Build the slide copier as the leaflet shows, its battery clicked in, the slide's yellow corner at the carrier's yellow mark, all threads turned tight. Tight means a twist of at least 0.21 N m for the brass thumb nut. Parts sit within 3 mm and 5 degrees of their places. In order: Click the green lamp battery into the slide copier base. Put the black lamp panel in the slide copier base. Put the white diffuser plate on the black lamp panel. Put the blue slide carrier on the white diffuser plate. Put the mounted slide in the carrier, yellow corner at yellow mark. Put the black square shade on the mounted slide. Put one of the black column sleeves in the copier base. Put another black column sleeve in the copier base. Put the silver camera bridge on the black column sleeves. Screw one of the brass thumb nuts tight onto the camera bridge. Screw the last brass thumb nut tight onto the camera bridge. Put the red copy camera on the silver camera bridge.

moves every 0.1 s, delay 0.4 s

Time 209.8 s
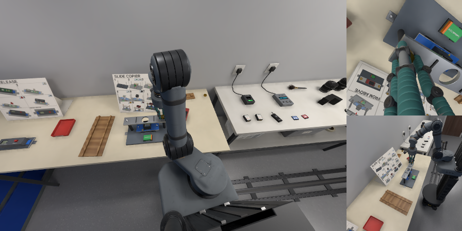C554 R482651362499600500464500407027e496541317 E487554

R498500500500530500500
R498500500500510500500
hold
hold
R498500500500495500511
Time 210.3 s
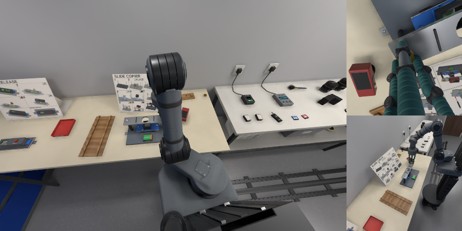C554 R482651362499600501403500474027e494542316 E487554

R498500500500488500500
R499500500500472501500
R500501500500457501500
R501500500500450500500
R500500500500448500500
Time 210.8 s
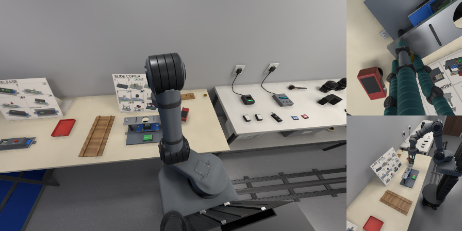C554 R482651362500600500404500473032e494542316 E487554

R499500500500448500500
R500500500500448500500
R501500500500448500500
R501500500500449500500
R500500500500449500500
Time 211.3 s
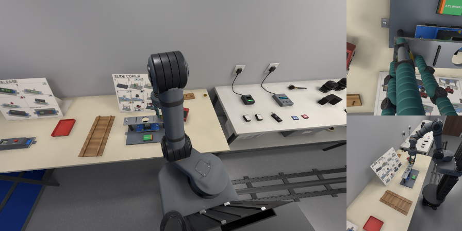C554 R481651362499600501457500409039e496541317 E487554

R500500500499449500500
R500500500499449500500
R500500501500449501500
R500500500500448501500
R500500500500448500500
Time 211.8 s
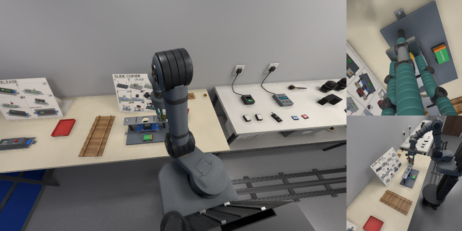C554 R481651362500600501553501415039e499540319 E487554

R500500500499449500500
R500500500499449500500
R500500500500449500500
R501500500500449500500
R500500500499449500500
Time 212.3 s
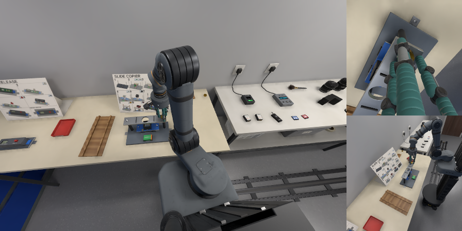C554 R481651362500600501600500498039e503540320 E487554

R500500501499448500484
R500500501500448500500
R500500500500456500500
R500500499500493500500
R500500500500533501500
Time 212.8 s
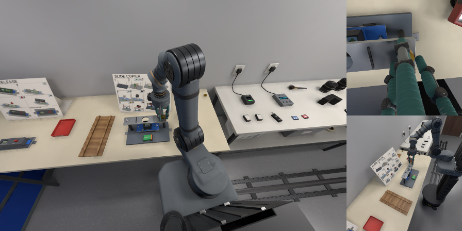C554 R481651362500600501556500583039e507540323 E487554

R499500500500550501500
R499500500500552500500
R499500500500553500500
R499500500500553501500e490500495
R499500500500552501500
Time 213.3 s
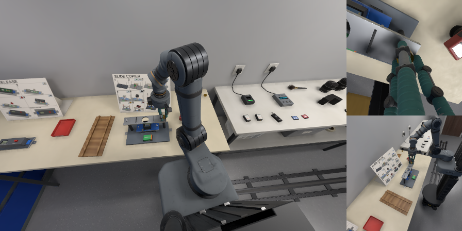C554 R482651362500600501545499589027e507540322 E487554

R499500500500552500500
R499500500500552500500
R499500500500552500500
R499500500500553500500
R499500500500553500500
